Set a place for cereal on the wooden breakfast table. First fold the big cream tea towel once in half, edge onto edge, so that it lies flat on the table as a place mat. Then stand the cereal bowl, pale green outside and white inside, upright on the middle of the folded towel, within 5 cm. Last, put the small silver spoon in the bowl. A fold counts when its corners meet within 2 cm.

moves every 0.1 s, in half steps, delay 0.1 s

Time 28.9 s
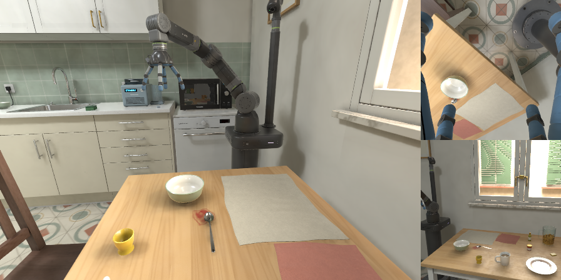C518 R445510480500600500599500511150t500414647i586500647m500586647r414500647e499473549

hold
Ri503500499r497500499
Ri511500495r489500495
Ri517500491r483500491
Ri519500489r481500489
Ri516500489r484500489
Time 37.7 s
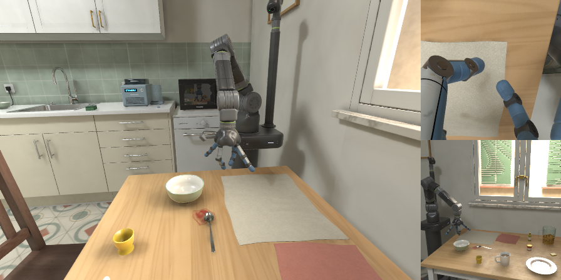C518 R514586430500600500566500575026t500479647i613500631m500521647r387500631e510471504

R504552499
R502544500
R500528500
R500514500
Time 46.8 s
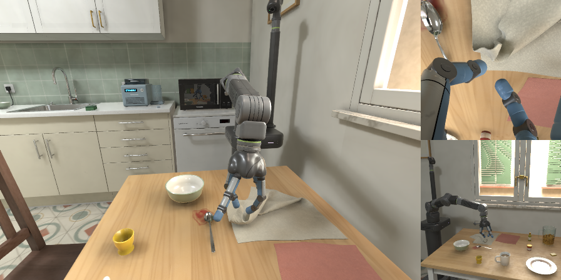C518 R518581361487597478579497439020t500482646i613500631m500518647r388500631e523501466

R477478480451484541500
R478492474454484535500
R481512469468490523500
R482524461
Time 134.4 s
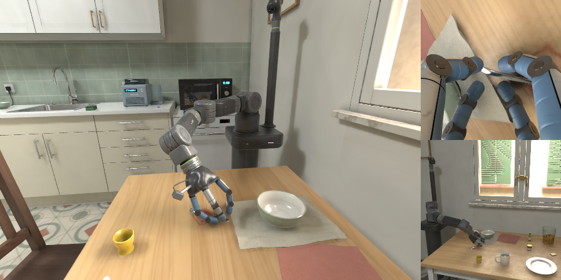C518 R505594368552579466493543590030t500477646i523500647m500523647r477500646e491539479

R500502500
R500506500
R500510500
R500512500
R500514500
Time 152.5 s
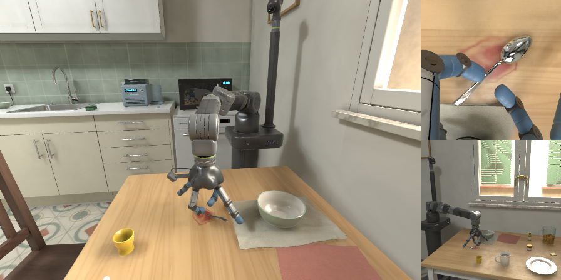C518 R494595375500600500561500580018t500482632i612500632m500516632r388500632e509525465

Rt500502500i503500497m500499500r497500497
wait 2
R500512502m500501500
R500524502
R500530502498502500500
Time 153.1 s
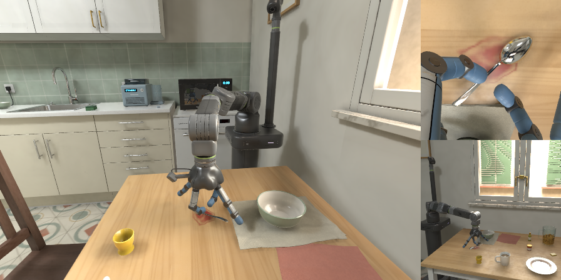C518 R494596375500600500561500580017t500483633i612500632m500517632r388500632e509526465

R500526500
hold
R502508500500500500500
R500502500
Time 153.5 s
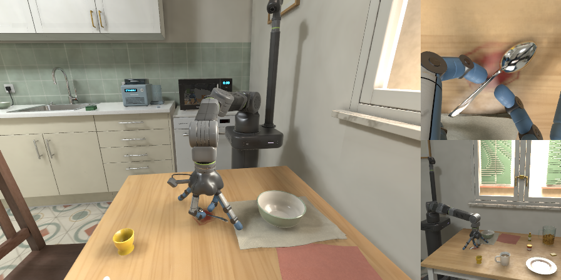C518 R494600375500600499561500579018t500483633i612500632m500517632r388500632e508527465

hold
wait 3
R500502500
R500504500
hold
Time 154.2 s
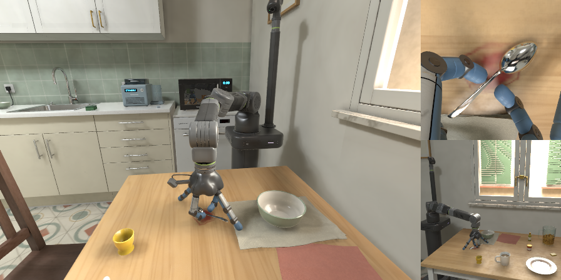C518 R494600375500600500561500579018t500483633i612500632m500517632r388500632e508527465

R500504500
R500504500
R500506500
hold
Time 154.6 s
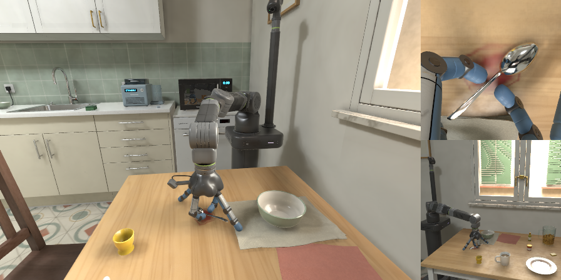C518 R494601375500600500561500579018t500483633i612500632m500517632r388500632e508527465

R500504500
hold
Rr496500496
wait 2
Rr496500496
R500502500r495500495
Rt500499499
R500504500r497500497
Rt500499500r499500499
hold
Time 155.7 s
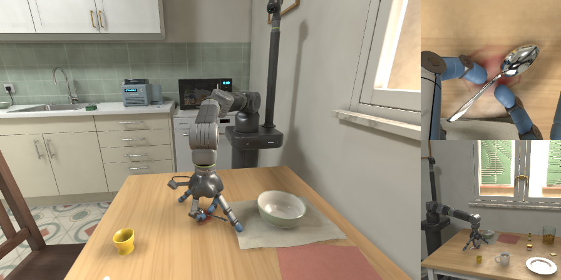C518 R494601375500600500561500579018t500483632i612500632m500517632r387500630e508528465

Rt500500501
Rr497500497
Rm500501501r496500496
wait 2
Rt500504501i503500498m500496501r499500499
hold
Rt500505500m500495500
Rt500505500m500495500
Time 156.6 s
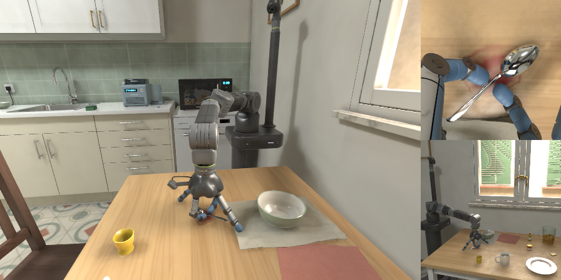C518 R494601375500600500561500579011t500487633i614500630m500514633r387500630e508528465

Rt500505500m500495500
Rt500505500m500495500
Rt500505500m500495500
Rt500501499i499500501m500498499r499500499
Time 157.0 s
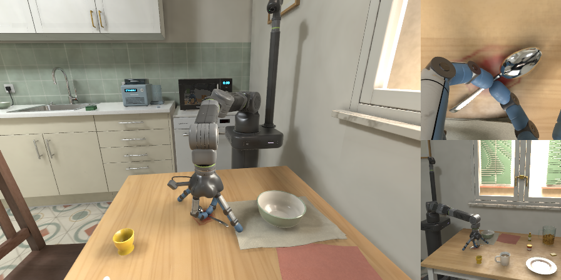C518 R494601375500600500561500579000t500493633i614500629m500509633r387500631e508528465

Rt500504497i494500505m500494496r502500501
Rr505500504
R500502502i494500505r506500505
R500502502i494500505r506500505
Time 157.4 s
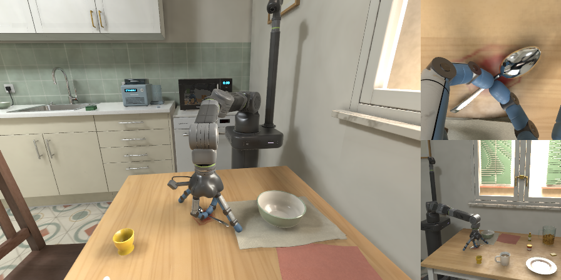C518 R494601375501600499561500579000t500493633i610500633m500508633r390500633e508528465

hold
Ri494500505r506500504
hold
hold
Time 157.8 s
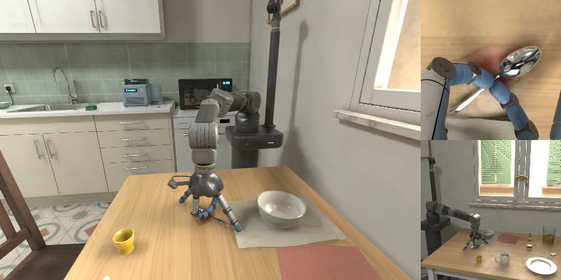C518 R494601375501600499561500579000t500493633i609500634m500508633r391500634e507528466

R500494500r506500505
R500488500
R500482500
R500480500
